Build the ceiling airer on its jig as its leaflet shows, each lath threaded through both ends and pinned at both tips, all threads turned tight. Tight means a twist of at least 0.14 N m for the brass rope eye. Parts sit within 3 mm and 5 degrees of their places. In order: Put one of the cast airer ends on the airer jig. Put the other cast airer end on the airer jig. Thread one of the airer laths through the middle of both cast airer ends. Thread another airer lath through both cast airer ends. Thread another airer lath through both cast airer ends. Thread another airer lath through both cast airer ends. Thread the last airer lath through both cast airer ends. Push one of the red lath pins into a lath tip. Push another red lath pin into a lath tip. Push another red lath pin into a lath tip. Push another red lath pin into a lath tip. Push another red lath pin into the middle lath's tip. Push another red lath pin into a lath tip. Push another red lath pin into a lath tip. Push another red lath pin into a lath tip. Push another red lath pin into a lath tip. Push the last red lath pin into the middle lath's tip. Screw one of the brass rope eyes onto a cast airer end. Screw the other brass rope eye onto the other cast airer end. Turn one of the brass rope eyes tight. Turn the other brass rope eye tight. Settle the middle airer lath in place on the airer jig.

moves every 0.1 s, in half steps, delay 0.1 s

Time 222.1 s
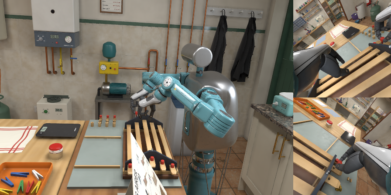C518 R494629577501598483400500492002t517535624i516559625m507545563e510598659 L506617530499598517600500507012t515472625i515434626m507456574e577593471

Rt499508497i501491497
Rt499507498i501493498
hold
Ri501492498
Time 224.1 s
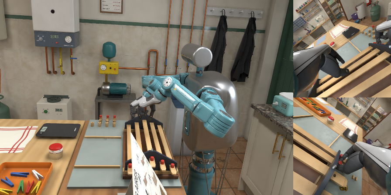C518 R494639577501598483400500492004t515533624i516560625m507544566e510604660 L506617530499598517600500507012t515472625i515434626m507456574e577593471

Rt500502500
Ri500498499m499500501
Rt500502500m499500502
hold
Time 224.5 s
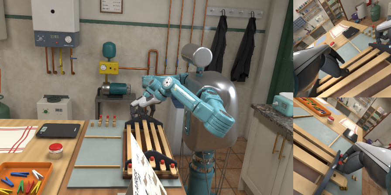C518 R494639577501598483400500492004t515533624i516560625m507544568e510604660 L506617530499598517600500507012t515472625i515434626m507456574e577593471

Rt500501500i500499500m501500500
Rt500499500i500499500m501500499
Ri500501500
Rt500498500i500502500m500500499
Rt500498500i500503500
Rt500497500i500503500
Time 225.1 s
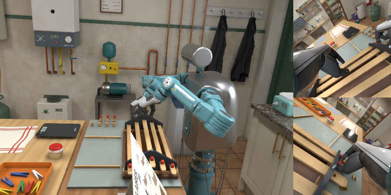C518 R494639577501598483400500492006t515532625i516561625m507544569e510604660 L506617530499598517600500507012t515472625i515434626m507456574e577593471

Rt500497500i499503500m499500502
hold
Rm499501503
Ri500501500m500500502
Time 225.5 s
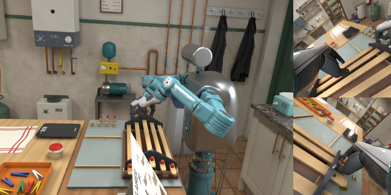C518 R494639577501598483400500492011t515528625i515565625m506544570e510604660 L506617530499598517600500507012t515472625i515434626m507456574e577593471

R500490500i500501500m500500502
R500470500m500500502
R495448506m500500502e498466504
R486436521500502500500m500500502e498458517
